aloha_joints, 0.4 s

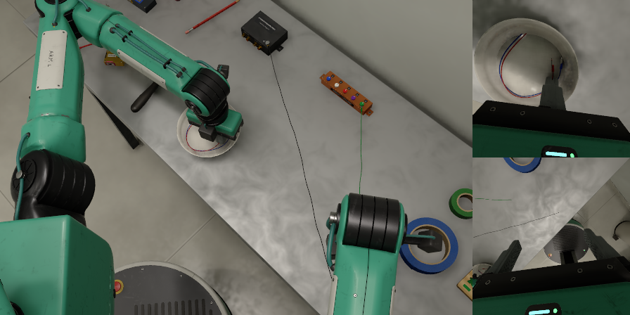R joints 107 6 -87 78 -74 98 -106, 573 79 226, 0 0 -100, 0 -100 0, 110. L joints 117 94 -121 136 86 -88 103, 354 417 24, 1 0 -100, 87 -49 1, 0. Torso joints 549. Camera 455 -77 1062, -6 39 -92, 99 -8 -10
[2.039, 1.649, -2.106, 2.376, 1.493, -1.540, 1.792, 0.00, 1.874, 0.100, -1.517, 1.368, -1.291, 1.710, -1.846, 1.00, 0.549]

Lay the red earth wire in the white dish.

[2.039, 1.649, -2.106, 2.375, 1.493, -1.540, 1.792, 0.13, 1.873, 0.100, -1.517, 1.368, -1.291, 1.710, -1.846, 1.00, 0.549]
